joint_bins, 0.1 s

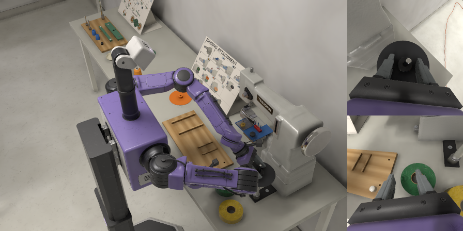R joints 86 33 36 129 -34 82 99, 387 -95 86, 72 26 -64, 34 -94 0, 52. L joints 93 -10 66 76 51 44 48, 510 -234 203, 44 -48 -76, -74 -68 1, 55. Torso joints 827. Base. Camera -205 -1096 1627, 26 67 -70, 91 -42 -6

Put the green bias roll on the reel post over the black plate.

126 124 130 121 132 125 128 142 128 128 128 128 128 128 128 148 128 128 128 128
